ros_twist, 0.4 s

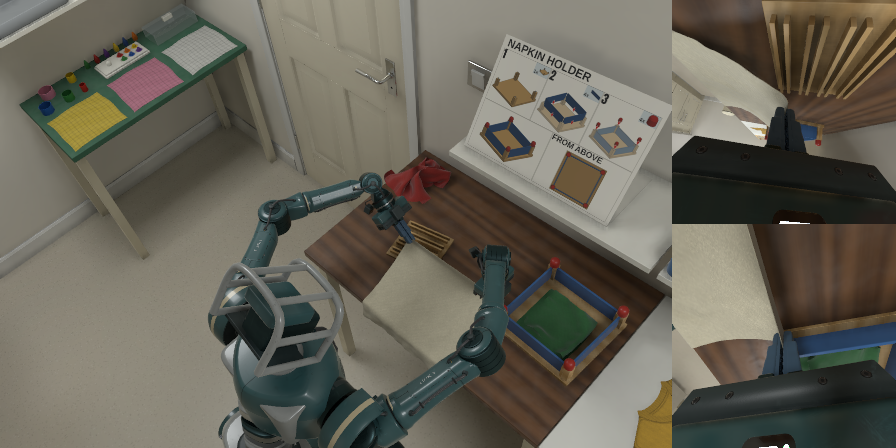R 592 -157 849, 1 0 -100, 100 0 1, 2. L 590 151 859, 1 -70 -72, 100 0 2, 2. Base. Camera -168 -657 2369, 33 53 -78, 73 -67 -14

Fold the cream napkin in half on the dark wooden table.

right_twist: {linear: {x: 0.072, y: -0.002, z: -0.020}, angular: {x: -0.01, y: -0.21, z: 0.00}}
right_gripper: {position: 0.000}
left_twist: {linear: {x: 0.069, y: 0.000, z: -0.020}, angular: {x: 0.00, y: -0.20, z: 0.01}}
left_gripper: {position: 0.000}
cmd_vel: {linear: {x: 0.000, y: 0.000}, angular: {z: 0.000}}
